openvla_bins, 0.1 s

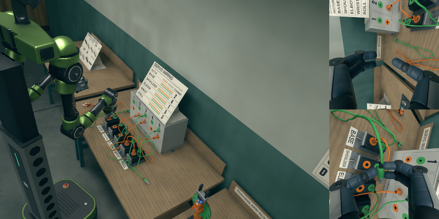R -388 19 1836, 1 25 97, 48 -85 22, 8, tips 0 -20 128, 12 6 129, -12 5 130. L -595 -174 1881, 79 26 55, -49 81 33, 30, tips 0 24 130, 12 -23 130, -12 -23 131. Base. Camera 1359, 11 -80 -59

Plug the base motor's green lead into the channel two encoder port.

140 119 133 133 116 110 0 128 128 128 128 128 128 128 128 128 128 128 128 128 128 128 60 128 128 128 128 128 128 128 128 128 128 128 128
